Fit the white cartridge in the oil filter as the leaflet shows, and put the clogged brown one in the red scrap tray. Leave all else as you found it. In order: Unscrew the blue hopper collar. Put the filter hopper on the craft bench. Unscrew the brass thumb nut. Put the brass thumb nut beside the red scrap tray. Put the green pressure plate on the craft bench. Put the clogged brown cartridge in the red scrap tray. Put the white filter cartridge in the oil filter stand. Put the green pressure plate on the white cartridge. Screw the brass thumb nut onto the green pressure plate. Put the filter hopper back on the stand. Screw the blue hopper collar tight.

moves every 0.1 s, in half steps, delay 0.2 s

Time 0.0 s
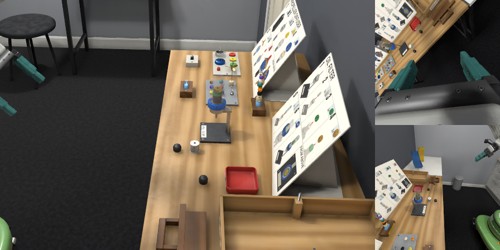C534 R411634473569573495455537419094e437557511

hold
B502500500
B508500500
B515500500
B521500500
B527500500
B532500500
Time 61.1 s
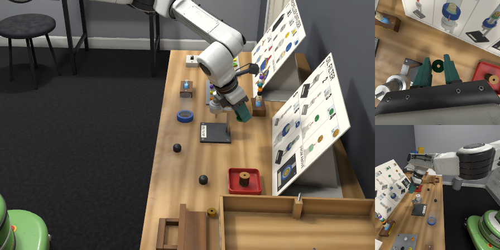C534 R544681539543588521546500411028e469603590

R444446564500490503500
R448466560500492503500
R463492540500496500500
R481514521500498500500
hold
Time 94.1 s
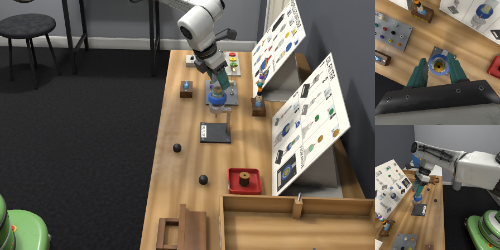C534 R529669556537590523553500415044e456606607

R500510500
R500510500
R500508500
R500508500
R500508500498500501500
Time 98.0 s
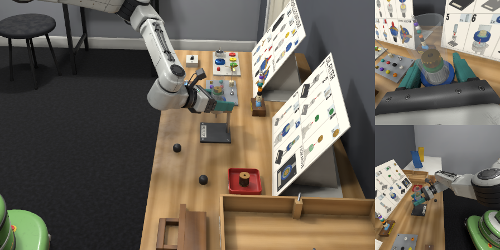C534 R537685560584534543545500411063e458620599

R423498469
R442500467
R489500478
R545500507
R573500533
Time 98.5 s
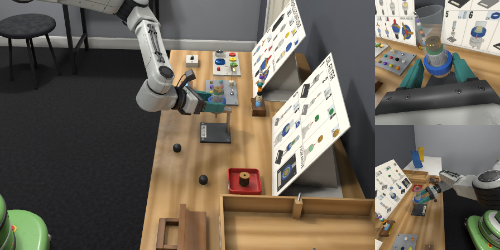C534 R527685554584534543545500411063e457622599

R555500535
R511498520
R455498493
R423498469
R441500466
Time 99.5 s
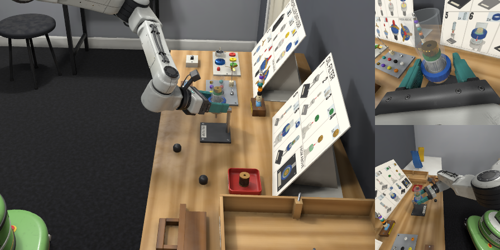C534 R534685558583534543546501411064e457621599

R457498491
R423500469
R442500467
R489500478
R543500506
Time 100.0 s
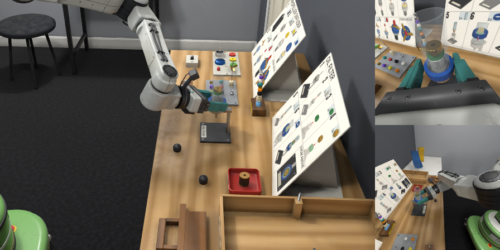C534 R527685555584534543545500411063e456622600

R573500533
R555498535
R511498520498502501500
R455498493e493496511
R423500469
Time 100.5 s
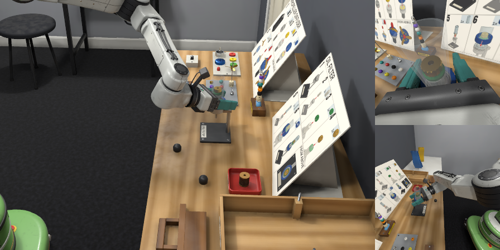C534 R537685560584534542545500411064e457620600

R442498467
R489500478
R545500505
R573500533
R555498535
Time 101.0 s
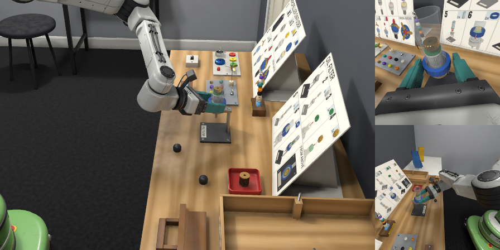C534 R530685556583535543546500411064e457621599

R511498520
R457498491
R425498471
R442498467
R489500478
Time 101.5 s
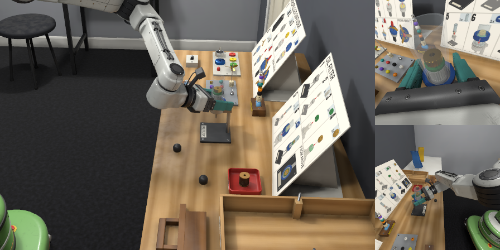C534 R529685557584535542545500411063e456621600

R543500506
R573500533
R556498537
R511498520
R457498491
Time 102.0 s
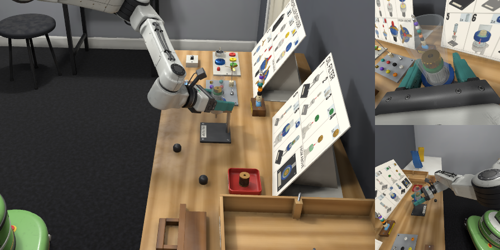C534 R537685560584535543545500411063e457620599

R423500472
R437500477
R474500490
hold
hold
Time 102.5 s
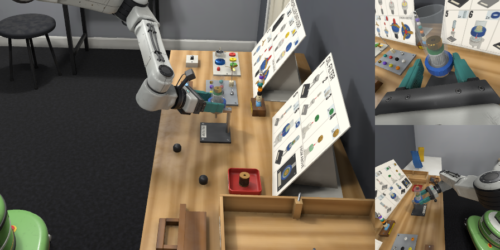C534 R526685555584535542545500411064e456622600

R503500495
R508500488
R519500495
R525500508
R515498516
R498498517
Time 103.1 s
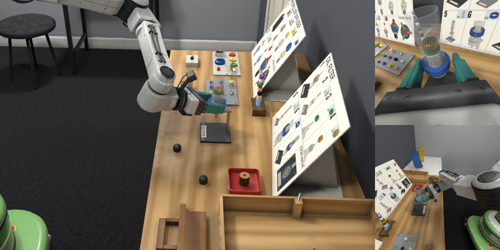C534 R529685555584535543545500411063e457622599

R479500506
R475500492
R483500485
R504500486
R546500506
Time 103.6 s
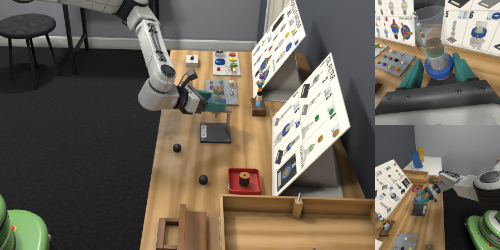C534 R527685556584535542545500411063e456622600

R575500532
R555498535
R511498520
R466498497
R442498480
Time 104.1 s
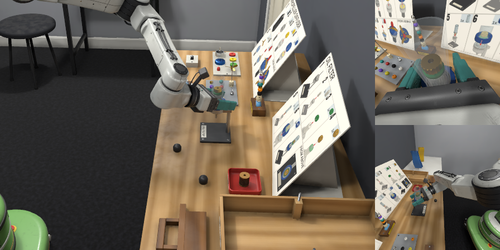C534 R537685560584535543545500411063e457620600

R454498478
R481498487
R496500493
hold
hold
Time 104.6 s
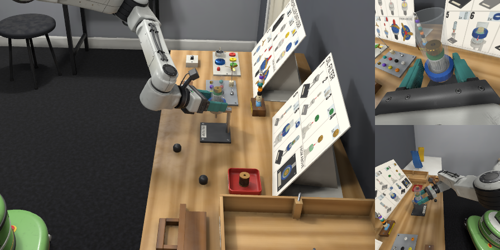C534 R529685556584535542545500411063e456622600

R500500500500500500487
hold
hold
hold
hold
hold
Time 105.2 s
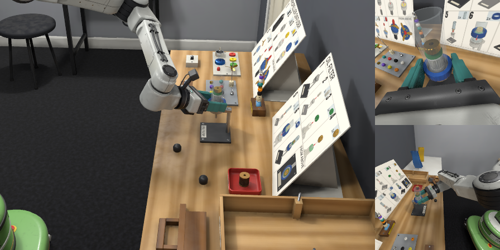C534 R529685556584535542545500411057e456622600

R500498500500508500492
R502498499500522500500
R500498497500526500500
R500498500500516500500
R500498500
hold
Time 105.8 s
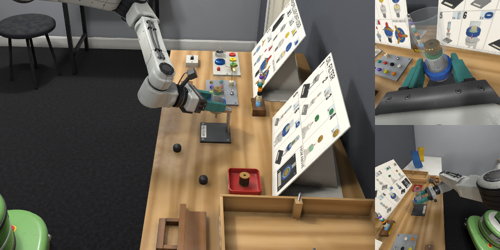C534 R529685555588535532534500406057e454618604

hold
R500498500500504500511
hold
hold
hold
hold
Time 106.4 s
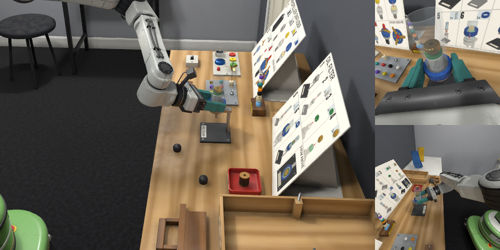C534 R529685556589535531533500406065e454618604

hold
R495496497498500501526
R485490494498500504500
R467476488496500514500
R446464482492500525500
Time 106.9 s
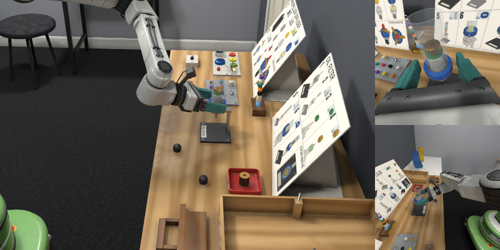C534 R528684555588536530532500405086e454617605

R431454476488500536500
R424450474485500545500
R419446473482500551500
R418444472483500552500
R423442472484500550500
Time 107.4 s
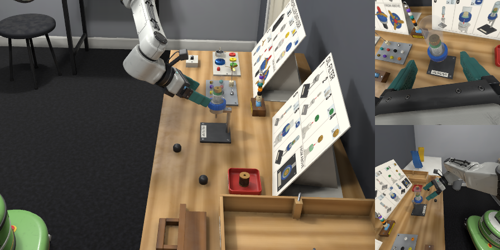C534 R510673549571566524532500405094e452605612

R431438476486500543500
R446442482488500533500
R467456488494500521500
R485474494496500511500
hold
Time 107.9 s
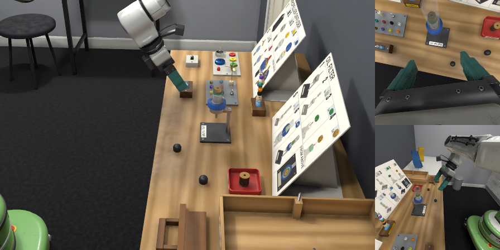C534 R495658544546587516532500405094e451595615

hold
hold
hold
hold
hold
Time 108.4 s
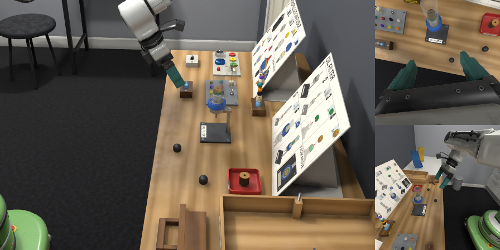C534 R494657544544588515532500405094e450594615

hold
hold
hold
hold
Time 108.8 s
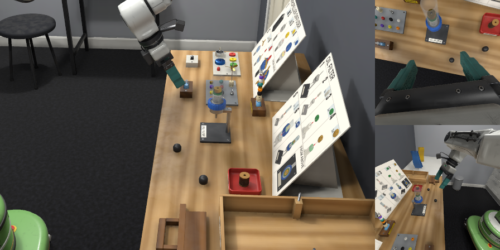C534 R494657544544588515532500405094e450594615

hold
hold
hold
hold
hold
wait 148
done
